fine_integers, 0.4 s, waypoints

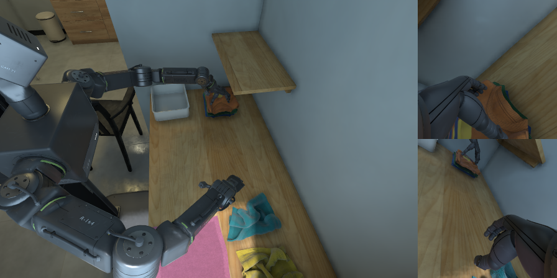R 606 -120 89, 4 4 -100, 68 73 6, 40, tips 13 13 105, 17 66 105, 3 66 105, -11 66 102, -23 68 92. L 651 398 95, 0 1 -100, -100 -10 0, 81, tips 13 11 103, 18 -89 104, 3 -90 105, -10 -90 102, -23 -88 86. Base. Camera 463 -461 864, 9 62 -78, 99 -13 2
60576,-12005,8910,11386,29030,824,4013,1265,1284,10466,1749,6555,10544,343,6560,10483,-1097,6607,10212,-2280,6803,9157,65149,39760,9513,-23229,21093,57,8060,1285,1115,10302,1771,-8947,10409,296,-8966,10482,-1043,-9016,10231,-2321,-8801,8562,0,0,0

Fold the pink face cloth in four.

60568,-12021,8909,11384,29026,827,4003,1250,1254,10476,1752,6551,10547,340,6564,10479,-1094,6611,10209,-2271,6808,9154,63579,37190,10746,-22666,21838,-26,8060,1277,1110,10332,1765,-8950,10395,294,-8946,10485,-1048,-9010,10236,-2316,-8814,8564,-12,0,-2
